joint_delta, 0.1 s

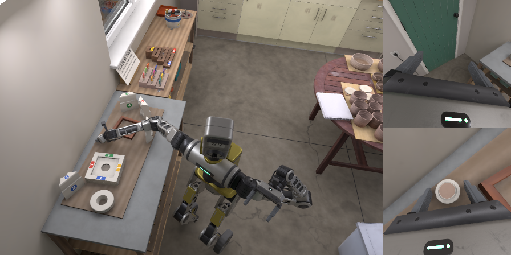R joints -39 60 42 76 -154 63 70, 208 -803 45, 1 -71 -71, -100 0 0, 77. L joints 113 127 -23 141 -52 84 11, 183 335 462, 93 -4 -36, -14 -96 -25, 110. Torso joints 374. Base. Camera 808 424 1613, -52 -40 -75, -64 76 4

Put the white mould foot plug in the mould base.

R500499498502496501503469 L500500500500500500500500 B500500500
